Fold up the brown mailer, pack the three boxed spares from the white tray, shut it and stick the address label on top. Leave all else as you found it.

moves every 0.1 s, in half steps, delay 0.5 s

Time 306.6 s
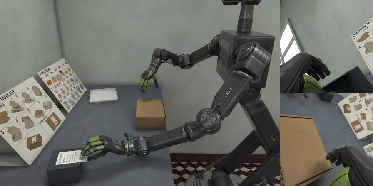C522 R515619566506600504421507439090t515495625i521599625m504600626r488599622l473597606e584593629 L446637431414542472540591513035t515478624i521428625m504428625r488428622l473425609e566608442

hold
hold
L504496499t500495500i500504500m500505500r500506500l500505500
hold
L502496501t500495500i500504500m500505500r500506500l500505500
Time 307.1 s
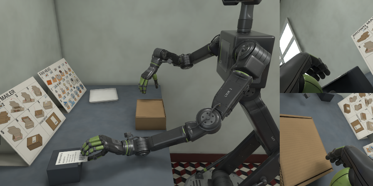C522 R516619566506600504421507439090t515495625i521599625m504600626r488599622l473597606e584593629 L446637430414543472540591513035t515478624i521428625m504428625r488428622l473425609e566608442

Lt500496500i500504500m500506500r500506500l500505500
Lt500496500i500504500m500505500r500506500l500505500
Lt500496500i500504500m500506500r500506500l500505500
Lt500496500i500504500m500506500r500506500l500505500
Lt500496500i500504500m500506500r500506500l500505500
Lt500495500i500504500m500506500r500506500l500505500
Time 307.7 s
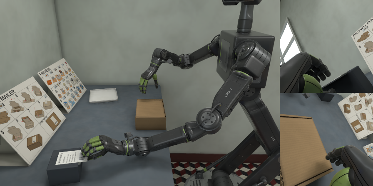C522 R516619566506600504421507439090t515495625i521599625m504600626r488599622l473597606e584593629 L446637430414543472540591513025t515473624i521433625m504434626r488434622l473431609e566608442

Lt500495500i500504500m500506500r500506500l500505500
Lt500495500i500504500m500506500l500505500
Lt500495500i500504500m500501499l500506500
Lt500495500i500505500r500501499
